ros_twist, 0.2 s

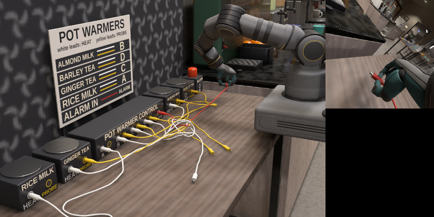R 411 -227 880, 5 -9 -99, -88 -48 0, 1, tips 15 29 90, 16 47 92, 6 38 53. Base. Camera -131 1318 1358, 46 -82 -33, -88 -48 -2

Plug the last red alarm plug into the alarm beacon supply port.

twist: {linear: {x: 0.000, y: -0.024, z: -0.001}, angular: {x: 0.00, y: 0.00, z: 0.00}}
gripper: {position: 0.000}
thumb: {thumb_x: 0.000, thumb_y: 0.000, thumb_z: 0.000}
index: {index_x: 0.000, index_y: 0.000, index_z: 0.000}
middle: {middle_x: 0.000, middle_y: 0.000, middle_z: 0.000}
cmd_vel: {linear: {x: 0.000, y: 0.000}, angular: {z: 0.00}}
